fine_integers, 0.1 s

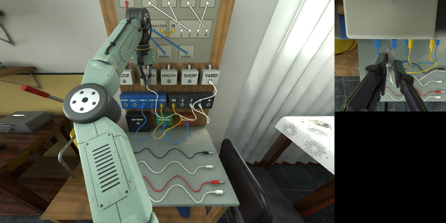R 815 105 398, 18 0 -98, 0 -100 0, 12. Base. Head 0 33. Camera 245 0 579, 84 0 -54, 0 -100 0
81507,10455,39821,31253,65,2796,1249,0,0,0,0,5700

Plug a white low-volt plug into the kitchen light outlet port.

81518,10449,39808,31251,66,2790,0,2,0,0,12,5700
